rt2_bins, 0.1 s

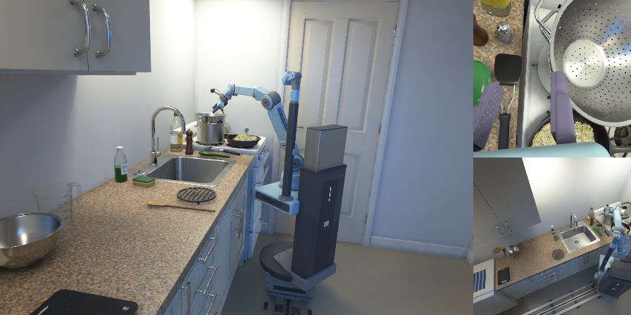R 633 215 316, 65 32 -69, 72 -56 42, 50. Base. Camera -1234 1563 558, 74 -62 -25, -64 -77 4

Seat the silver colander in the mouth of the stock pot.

0 115 122 134 128 128 128 49 128 128 128
